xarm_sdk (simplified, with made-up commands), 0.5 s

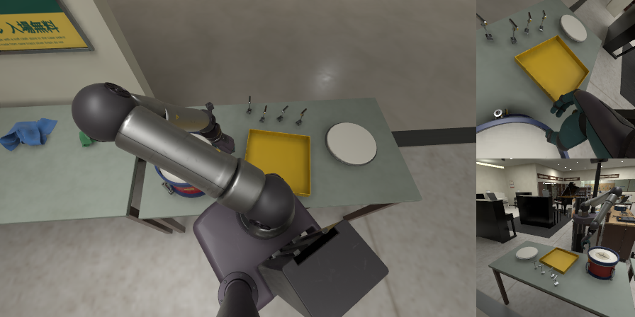R 405 -52 223, 17 29 -94, -47 -82 -34, 31, tips 15 24 124, 23 70 125, 6 70 125, -10 40 66, -21 39 59. Base. Head -33 63. Camera -5 121 1020, 37 -24 -89, -54 -84 0
arm.set_servo_cartesian([404.7, -51.7, 222.9, -160.3, -0.1, -30.1])
arm.set_gripper_position(276)
arm.move_thumb(14.8, 23.7, 124.2)
arm.move_index(23.4, 69.9, 125.5)
arm.move_middle(6.3, 69.9, 125.0)
arm.move_ring(-9.7, 40.5, 65.8)
arm.move_little(-21.2, 38.7, 59.2)
base.move(0.0, 0.0, 0.0)
head.move(-32.8, 63.4)

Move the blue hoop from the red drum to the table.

arm.set_servo_cartesian([412.2, -39.3, 193.7, -159.8, -0.1, -30.0])
arm.set_gripper_position(257)
arm.move_thumb(14.9, 26.1, 124.2)
arm.move_index(23.4, 67.4, 125.5)
arm.move_middle(6.3, 68.0, 125.0)
arm.move_ring(-9.7, 40.5, 65.9)
arm.move_little(-21.0, 38.8, 59.6)
base.move(-0.2, -0.1, 0.0)
